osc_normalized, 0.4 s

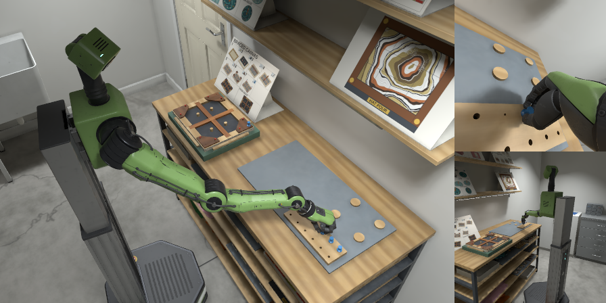R 682 -425 43, 4 -12 -99, 90 -42 9, 8, tips 15 34 124, 23 58 125, 7 56 125, -10 40 66. Base. Camera 96 -1097 1294, 23 68 -70, 93 -37 -6

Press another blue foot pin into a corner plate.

[0.000, 0.000, 0.000, 0.000, 0.000, 0.000, 0.98, 0.001, -0.006, 0.001, 0.001, -0.035, 0.001, 0.000, -0.010, 0.002, 0.000, 0.000, 0.000, 0.000, 0.000, 0.000]
